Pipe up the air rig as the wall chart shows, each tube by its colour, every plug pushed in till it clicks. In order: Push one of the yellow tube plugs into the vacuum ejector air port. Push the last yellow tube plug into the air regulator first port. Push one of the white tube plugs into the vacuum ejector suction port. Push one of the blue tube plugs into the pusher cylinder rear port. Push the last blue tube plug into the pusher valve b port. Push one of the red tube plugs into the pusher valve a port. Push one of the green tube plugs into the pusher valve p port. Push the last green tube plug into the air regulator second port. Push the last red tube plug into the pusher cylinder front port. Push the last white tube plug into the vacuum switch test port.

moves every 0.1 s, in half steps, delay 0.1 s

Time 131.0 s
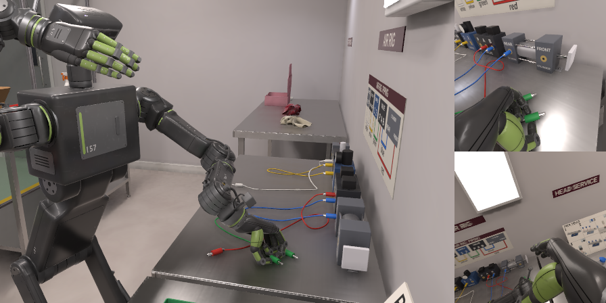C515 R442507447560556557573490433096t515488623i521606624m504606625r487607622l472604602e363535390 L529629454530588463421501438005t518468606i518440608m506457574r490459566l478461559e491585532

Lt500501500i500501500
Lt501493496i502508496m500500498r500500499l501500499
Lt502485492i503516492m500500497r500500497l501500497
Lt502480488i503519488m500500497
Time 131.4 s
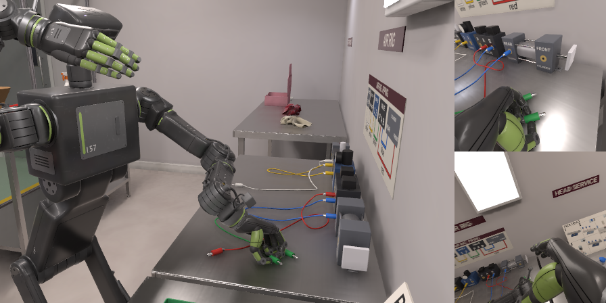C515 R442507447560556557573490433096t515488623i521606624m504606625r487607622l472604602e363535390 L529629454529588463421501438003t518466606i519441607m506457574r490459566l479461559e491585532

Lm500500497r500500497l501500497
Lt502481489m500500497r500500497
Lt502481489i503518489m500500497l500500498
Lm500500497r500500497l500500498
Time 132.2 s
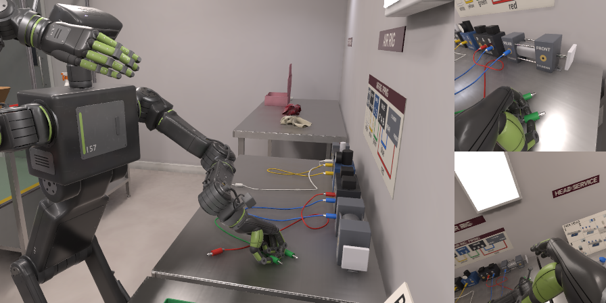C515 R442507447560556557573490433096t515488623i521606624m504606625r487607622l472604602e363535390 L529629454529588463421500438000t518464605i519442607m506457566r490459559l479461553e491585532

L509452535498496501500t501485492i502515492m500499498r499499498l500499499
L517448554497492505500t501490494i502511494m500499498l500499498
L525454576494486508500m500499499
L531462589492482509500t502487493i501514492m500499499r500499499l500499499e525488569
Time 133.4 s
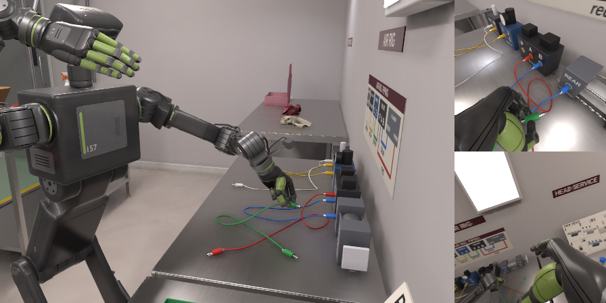C515 R442507447560556557573490433096t515488623i521606624m504606625r487607622l472604602e363535390 L546612502526587458449475417002t518465606i519443608m506455562r490457555l478458550e499579572

L542502595487478509500e486490567
L544504594485478507500e485488563
L545506593487478506500e484486558
L549506587487480506500
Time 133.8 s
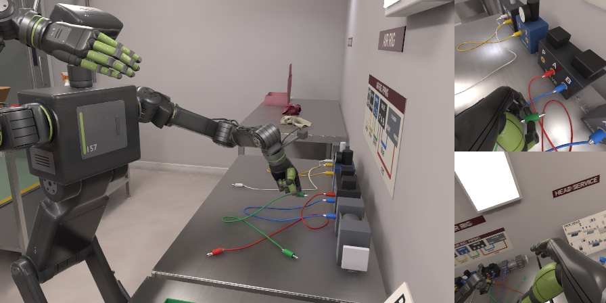C515 R442507447560556557573490433096t515488623i521606624m504606625r487607622l472604602e363535390 L556613522528584453466463413002t518466606i519443608m506455562r490457555l478458550e496577587

L552508582488482505500
L554510575491486505500
L552512558494490502500
L549510539t501489495i502510495m500500501r500500501
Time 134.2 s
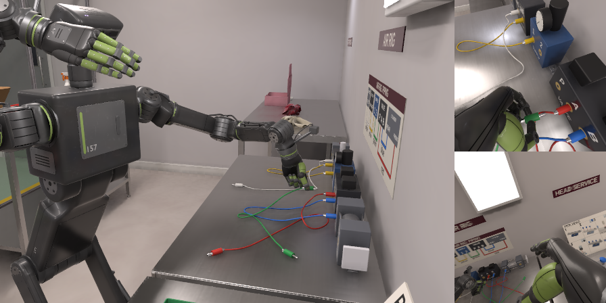C515 R442507447560556557573490433096t515488623i521606624m504606625r487607622l472604602e363535390 L567615540531581450479455413002t518466606i519443608m506455562r490457555l478458550e494574595

L541508520t501487493i502512493
L529506507t502485492i502514491
Lt502485492
Lt502490495i500510494m500500499r500500499
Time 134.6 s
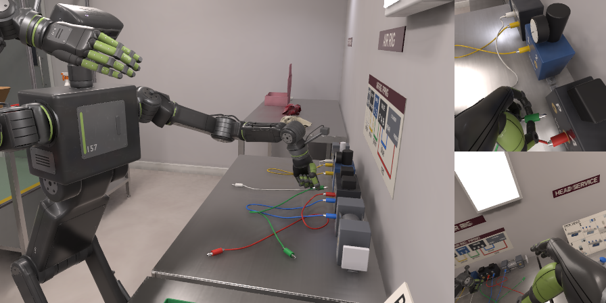C515 R442507447560556557573490433096t515488623i521606624m504606625r487607622l472604602e363535390 L577618546532580450481453414002t517465606i520443608m506455563r490457556l478458551e495575592

Li502509495
hold
hold
hold
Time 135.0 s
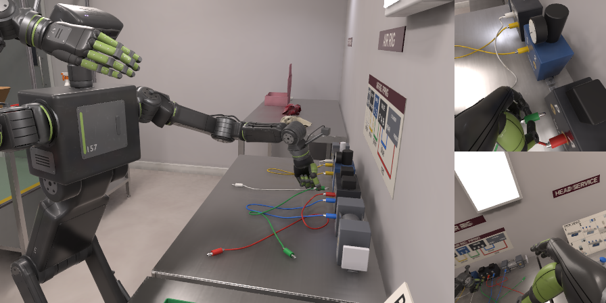C515 R442507447560556557573490433096t515488623i521606624m504606625r487607622l472604602e363535390 L577618546532580450481454413002t518465606i519443608m506455562r490457555l478458550e495575592

L499498498
L497498497
hold
L497496500
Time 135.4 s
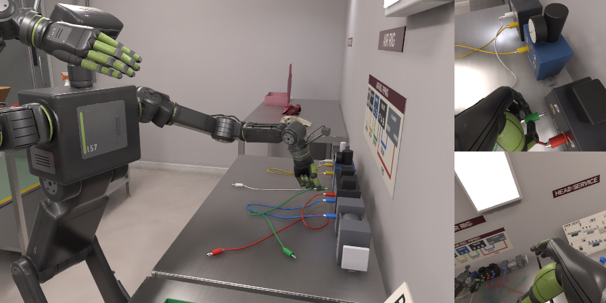C515 R442507447560556557573490433096t515488623i521606624m504606625r487607622l472604602e363535390 L577618546532580450481454413002t518465606i519443608m506455562r490457555l478458550e495575592

hold
L498496501498500501500
L503496500500498506500t501491496m500500501
L508494501502498509500
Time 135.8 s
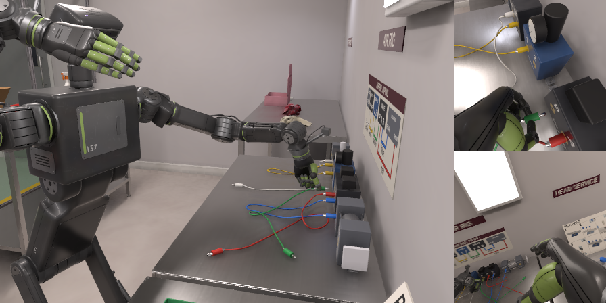C515 R442507447560556557573490433096t515488623i521606624m504606625r487607622l472604602e363535390 L577618546531581450482453414002t518465606i519443608m506455562r490457555l478458550e495575592

L513494500503498510500
L513492500503498513500
L510492499
L507494499
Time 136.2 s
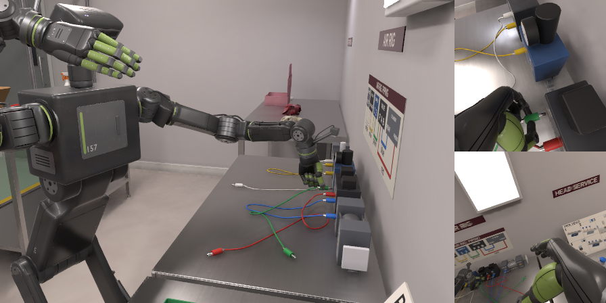C515 R442507447560556557573490433096t515488623i521606624m504606625r487607622l472604602e363535390 L580617546525584452487453412002t518466606i519443608m506455563r490457555l478458550e498573586

L507498499
L509498498
L509496495
L509496495
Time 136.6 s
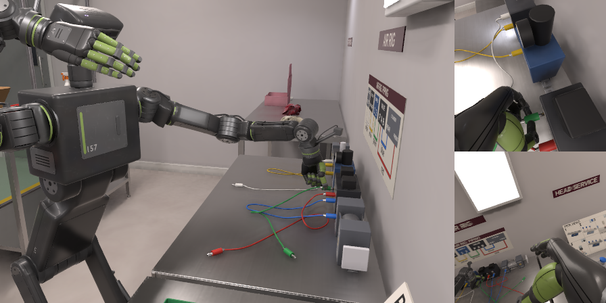C515 R442507447560556557573490433096t515488623i521606624m504606625r487607622l472604602e363535390 L582617546525584452487454412002t518466606i519443608m506455563r490457555l478458550e499572583

L512496495t501489494i502511493
L515494493t501486493i502514492
L515494490t502484492i503515491
L516494489t504483491i503517489
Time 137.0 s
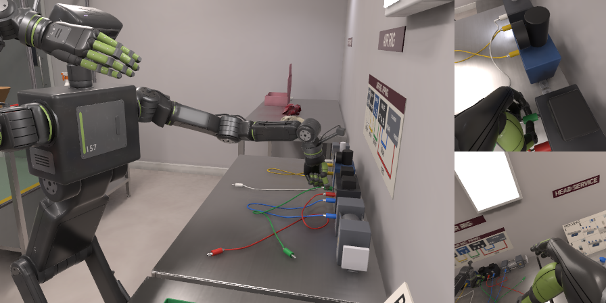C515 R442507447560556557573490433096t515488623i521606624m504606625r487607622l472604602e363535390 L584617545525584452488454412001t515465605i521442608m506455563r490457555l478458550e500572580

L516492489t505482490i502519487
L516494489t506481489i503520487
L515492487
L514492485i504520487
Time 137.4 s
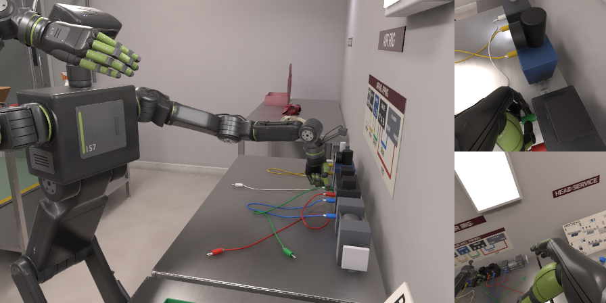C515 R441506447560556557573490433096t515488623i521606624m504606625r487607622l472604602e363535390 L585617545525584453489454412000t513464605i519442608m506455563r490457555l478458550e501571577

L514494488
L513496491
L506496492
L497492497
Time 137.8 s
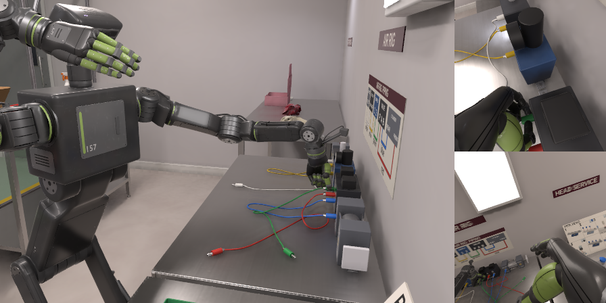C515 R442507447560556557573490433096t515488623i521606624m504606625r487607622l472604602e363535390 L586617544525584452488454412000t513464605i519442608m506455563r490457555l478458550e502571576

L494494500500502500500
L493494501
L493494501
hold
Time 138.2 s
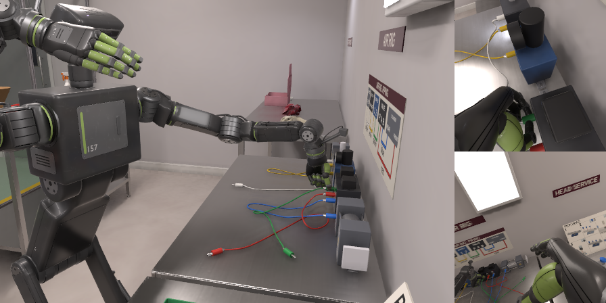C515 R442507447560556557573490433096t515488623i521606624m504606625r487607622l472604602e363535390 L585617545525584452488454412000t514464605i519442608m506455563r490457555l478458550e501571578

hold
Lt503488494i502513493
L497494500t500498499i500503499
Lt500502500i500499500
Lt500504501i500497500
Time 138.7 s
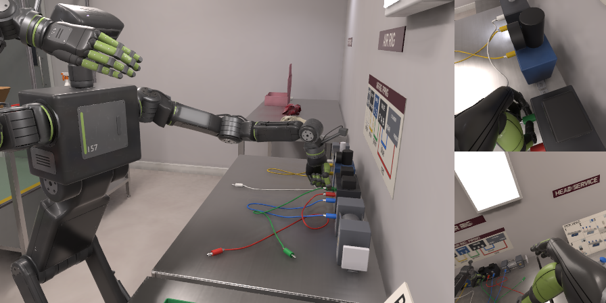C515 R442507447560556557573490433096t515488623i521606624m504606625r487607622l472604602e363535390 L585617545525584452488454412002t514465606i519442608m506455563r490457555l478458550e501571579

L496496501t500507500i499492499m500501502r500501501l500501501
L496492501t502508500i499492498m500501505r500503503l501503503
L491480502t502504500i499495499m500500506r500501505l501502505
L486466499500502500500t502501500i499499500m500500506r500501504
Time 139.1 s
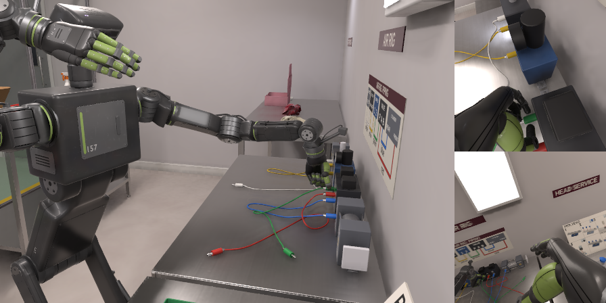C515 R442507447560556557573490433096t515488623i521606624m504606625r487607622l472604602e363535390 L585616545525584452487454412012t515472606i518434608m506456565r490458557l478460552e501571579

L473456487503506497500m500500505r500501506l500499504e500486518
L457450466506512495500t501499500m500501504l500500503
L441456443510520494500m500501503r500500504
L431466422513528491500r500500502l500500502
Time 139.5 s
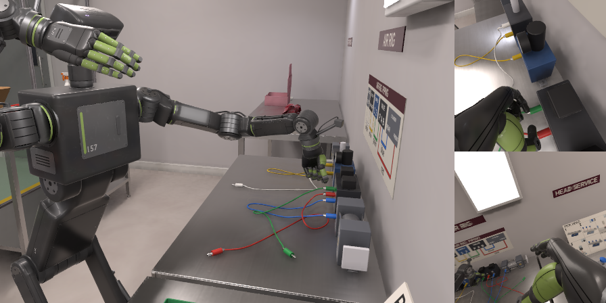C515 R442507447560556557573490433096t515488623i521606624m504606625r487607622l472604602e363535390 L580608541524585453483456412014t517473606i517433608m506456572r490460564l478460557e500569583

L427476412516532489500
L426482408515536487500l501500501
L428490407514538485500l501501501e505508472
L429498405513538484500e505508466
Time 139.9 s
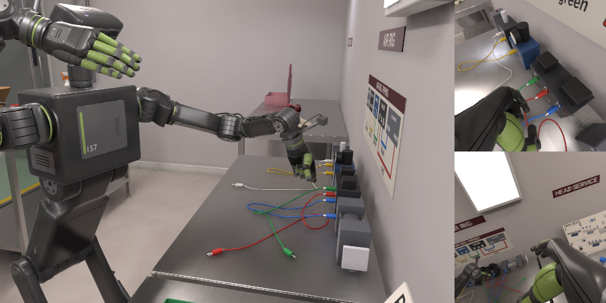C515 R442507447560556557573490433096t515488623i521606624m504606625r487607622l472604602e363535390 L565603523521588458459469414013t517472606i517433608m506457574r490460566l478460559e500571581

L429502402513538481500e505512459
L431506404511538482500e503514455
L432512405508536482500e501518452
L435518406507536481500e500520450
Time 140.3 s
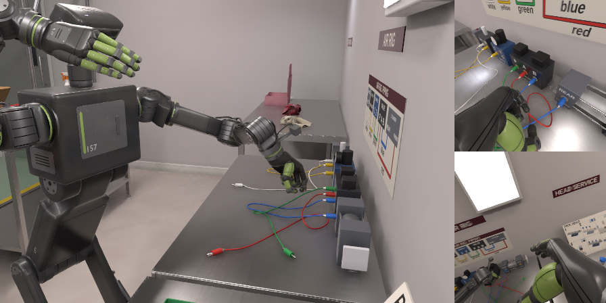C515 R442507447560556557573490433096t515488623i521606624m504606625r487607622l472604602e363535390 L550603502521590461433484428013t517472606i517433608m506457574r490460566l479461560e501574573

L439524410506532482500e497520450
L446528415503528485500e494520450
L457534429501520489500
L470536447500512494500
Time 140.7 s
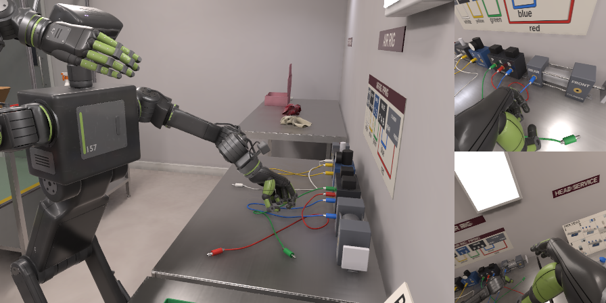C515 R442507447560556557573490433096t515488623i521606624m504606625r487607622l472604602e363535390 L537609481523589460416497446013t517472606i517433608m506457574r490460566l479461560e501578561

L480534464
L490530479500502500500
L496518493
hold
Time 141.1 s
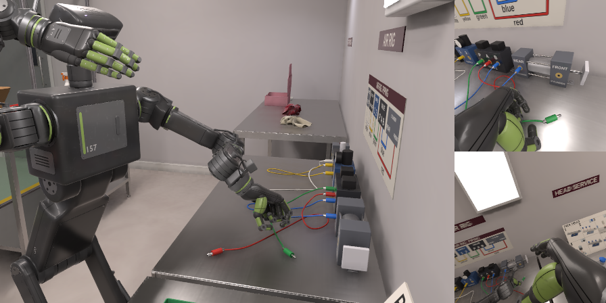C515 R442507446560556557573490433096t515488623i521606624m504606625r487607622l472604602e363535390 L532617472523588459413500451013t517472606i517433608m506457574r490460566l479461560e498582555

hold
L500498503
L502500499
L510510487
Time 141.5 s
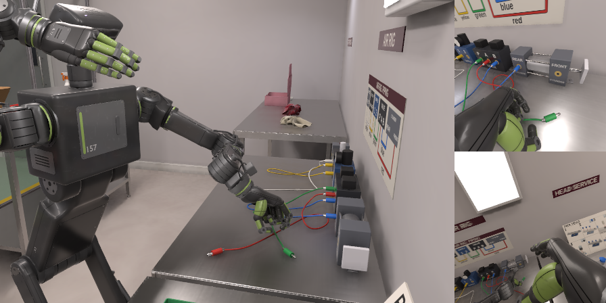C515 R442507447560556557573490433096t515488623i521606624m504606625r487607622l472604602e363535390 L533618472523588459413500451013t517472606i517433608m506457574r490460566l479461560e498582554

L522524473
L527536467
L522544468499498498500
L516540479e492506475
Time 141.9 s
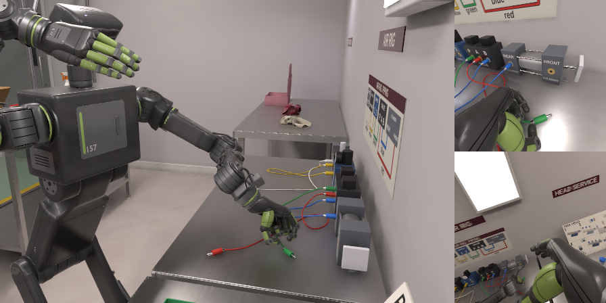C515 R442507446560556557573490433096t515488623i521606624m504606625r487607622l472604602e363535390 L537624466523588459413500451013t517472606i517433608m506457574r490460566l479461560e497584549

L508530491
L503514497
hold
Li500500501
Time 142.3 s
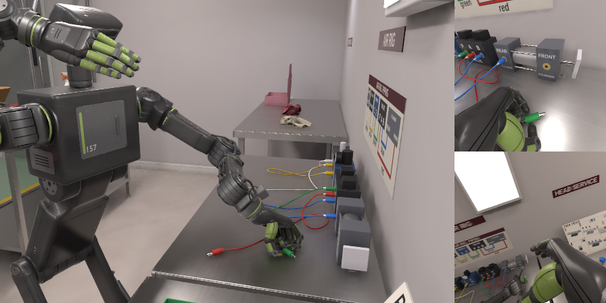C515 R441507447560556557573490433096t515488623i521606624m504606625r487607622l472604602e363535390 L539629463524588459413501450012t517472606i517433607m506457574r490460566l479461560e495585545

hold
Lt500496500i500504501
hold
Li500504501
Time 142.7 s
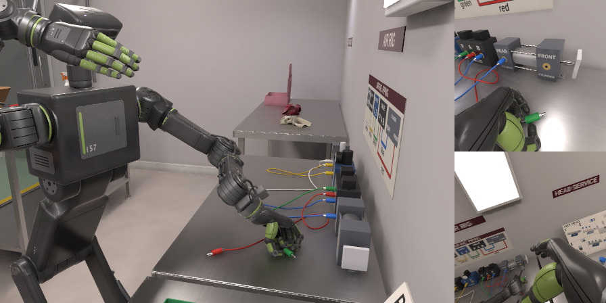C515 R442507447560556557573490433096t515488623i521606624m504606625r487607622l472604602e363535390 L539629463524588459413501450010t517470606i518435607m506457574r490460566l479461560e495585545

Lt500498501i500504501
Li500504501
Lt500498500i500504500
Lt500497500i501505500
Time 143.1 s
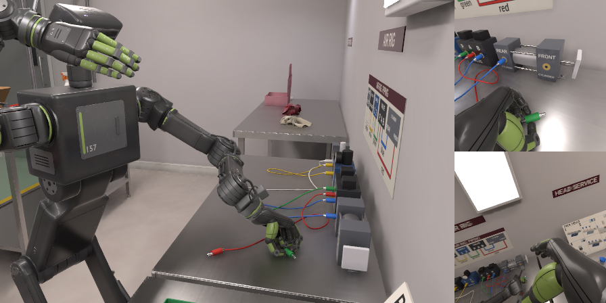C515 R442507447560556557573490433096t515488623i521606624m504606625r487607622l472604602e363535390 L539629463524588459413501450004t518468607i518440608m506457574r490460566l479461560e495585545

Lt500501500i500501500
Lt500493496i501507496m500500499r500500499l500500499
Lt502485492i503514492m500500497r500500497l500500497
Lt502479488i504519488m500500497l501500497
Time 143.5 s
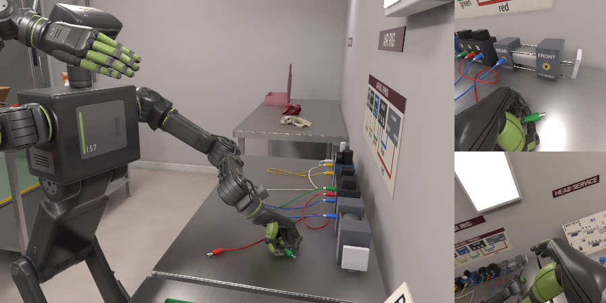C515 R442507447560556557573490433096t515488623i521606624m504606625r487607622l472604602e363535390 L539629463524588459413501450002t518466605i519442606m506457573r490460565l479461559e495585545

Li504518489m500500497r500500497
Lm500500497r500500497l501499497
Lm500500497
Lm500500497r500500497l500500498
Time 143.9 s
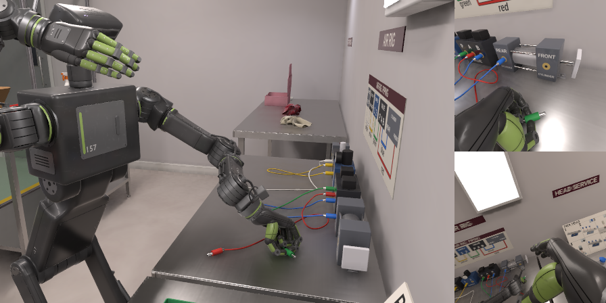C515 R442507447560556557573490433096t515488623i521606624m504606625r487607622l472604602e363535390 L539629463524588459413501450000t518465605i519443606m507457569r491460561l479460555e495585545

L498502504t502480488i504519489m500500497r500500497l500500498
L498490507
L500474516i504519488m500500497r499499498l500499498
L506456534498498501500t503481489i504518489
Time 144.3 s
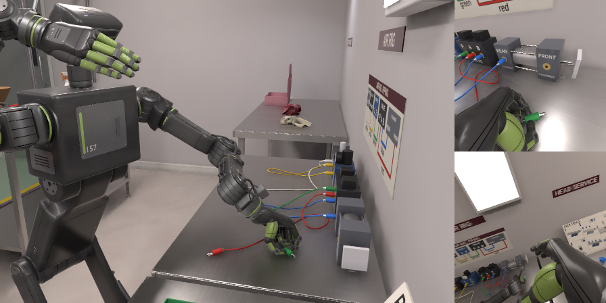C515 R442507446560556557573490433096t515488623i521606624m504606625r487607622l472604602e363535390 L539628463524588459413500450000t517465606i519443607m507457566r491460558l479460553e496585546

L511450556498494501500t502485492i503514492m500499498r500499498l500499498
L518454577500488503500t501490495i502510495m500499498r500499498
L523462591498482504500t501488494i502512494r500499499l500499499e514482562
L525472600498478504500t502486492i503514492m500499499r499498500e510482570
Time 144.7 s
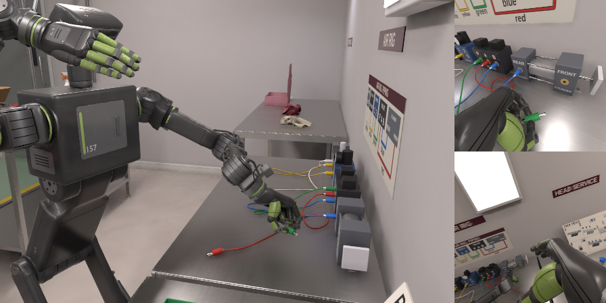C515 R442507447560556557573490433096t515488623i521606624m504606625r487607622l472604602e363535390 L542618476525588460417499445001t517465606i518443608m507456563r490459556l478459551e498582555

L528476603498478504500t502484491i503516491m500499500e505484570
L526484601498478504500t503482489i504517489e499488569
L526488601497476505500t502483490r500499499e496488566
L528492603497474505500t501487493i502513493m500500499l500499499e492488565
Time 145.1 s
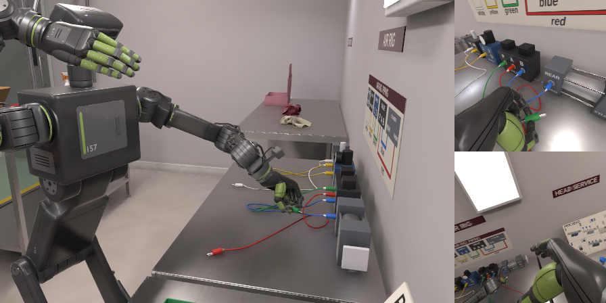C515 R442507447560556557573490433096t515488623i521606624m504606625r487607622l472604602e363535390 L548614498529588463428495431001t518465606i518443608m507455562r490457556l478458551e500579570

L528492603498474504500t501490495i502510495e490488562
L528496600498476504500e488486560
L529498602497474505500m500500501l500501501e487484559
L531500600495474504500e486482554
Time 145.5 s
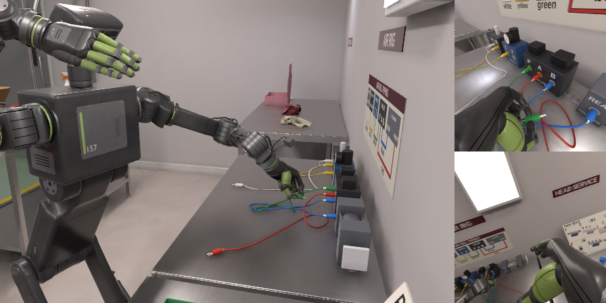C515 R442507447560556557573490433096t515488623i521606624m504606625r487607622l472604602e363535390 L555613521533588466442491419002t517465606i519443608m507455561r490457555l478457550e497576585

L532502599495476504500
L534502598495476504500
L536504598497476503500
L538504597497478503500
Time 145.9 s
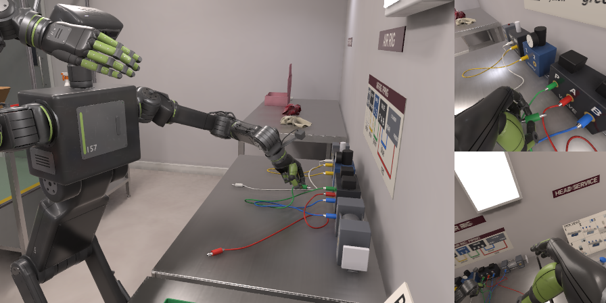C515 R442507447560556557573490433096t515488623i521606624m504606625r487607622l472604602e363535390 L562614542536588470459486410002t517465606i519443608m507455562r490457555l477458551e494572597

L539506595497478503500
L543508590497480503500e493484519
L546510584497482503500e496488511
L548510572497488500500t502489495i502511494l501500500e500494503
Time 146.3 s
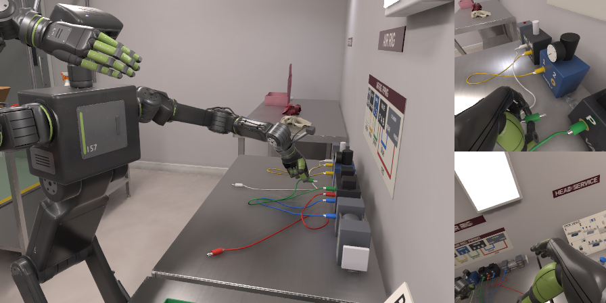C515 R442507447560556557573490433096t515488623i521606624m504606625r487607622l472604602e363535390 L572615563539588473474483405002t517465606i519443608m507455562r490457555l477458551e491569603

L547512555500494500500t502486493i502513492e505500493
L543508532t503484491i503515491
L533506511t503482490i502516489
L517502501t503480488i501518488
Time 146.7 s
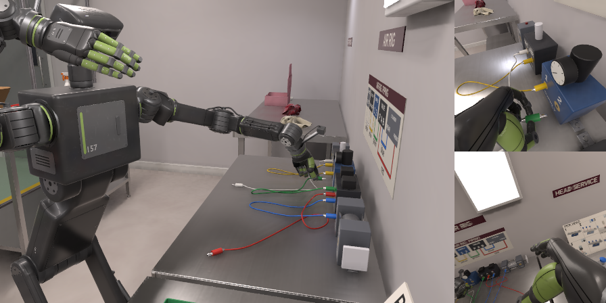C515 R442507447560556557573490433096t515488623i521606624m504606625r487607622l472604602e363535390 L582618574539588474478482404002t517465606i520443608m507455562r490457555l478458551e492568602

L504498499t503481489i503517489
Lt503485492i503513493m500500499
Lt502490495i501509495l500499499
Li502509495
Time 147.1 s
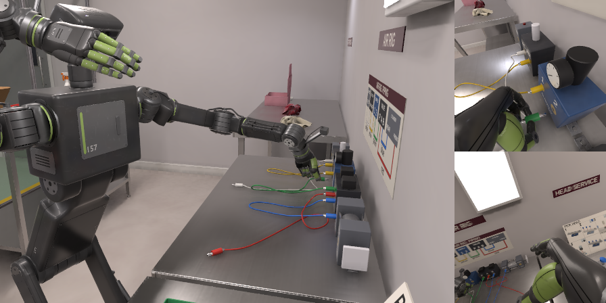C515 R442507447560556557573490433096t515488623i521606624m504606625r487607622l472604602e363535390 L583619574540588475478482404002t517465606i518443608m507455562r490457555l478458551e493569600

L497498500m500500501
L500496500500498500500l501501501
L506492498500496503500
L510490497500496503500
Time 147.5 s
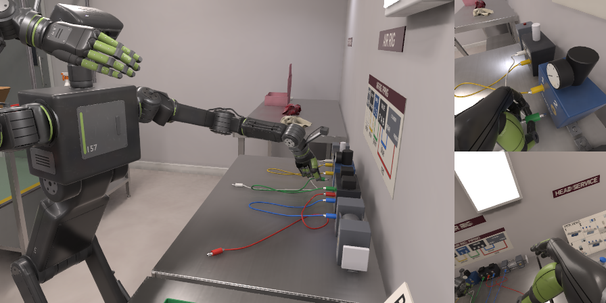C515 R442507447560556557573490433096t515488623i521606624m504606625r487607622l472604602e363535390 L584618574540588475479482404002t518466606i519443608m507455562r490457555l478458550e493569600

L510490497501496504500
L509490498
L507494496
L507496499
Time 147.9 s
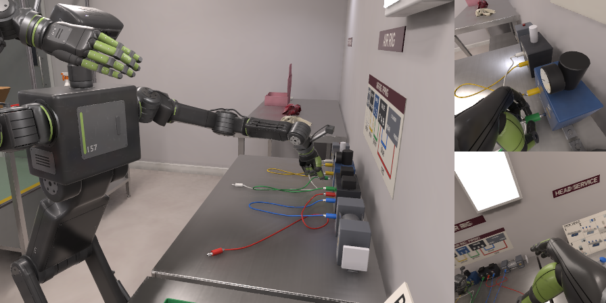C515 R442507447560556557573490433096t515488623i521606624m504606625r487607622l472604602e363535390 L586617573538590476482482403002t518466606i519443608m507455563r490457555l478458551e495569596

L507496499
L507496496
L509498495
L510496494t502488494i502511494
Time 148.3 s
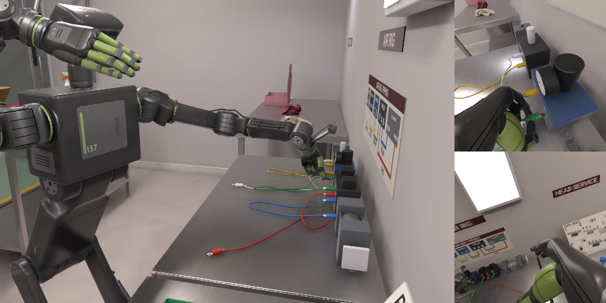C515 R442507447560556557573490433096t515488623i521606624m504606625r487607622l472604602e363535390 L588617573538590476482482403002t517466606i519443608m507455563r490457555l478458551e496569593

L513496491t503486493i502513493
L515496490t503484491i502515491
L516496489t504483490i502517489
L516494489t505481489i503518488
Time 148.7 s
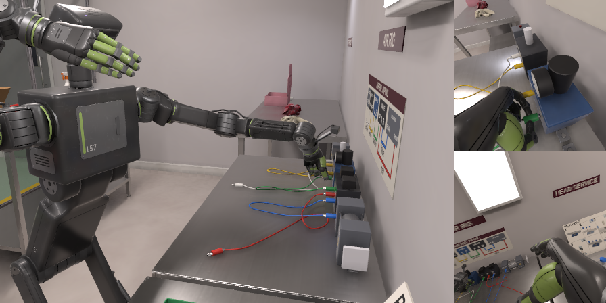C515 R442507447560556557573490433096t515488623i521606624m504606625r487607622l472604602e363535390 L590617572538590477482482403001t515465606i519443608m507455563r490457555l478458551e498569590

L516496489t506479487i504519487
L516496489499500498500t506479488
L511494488
L509494489t505480488i504520487
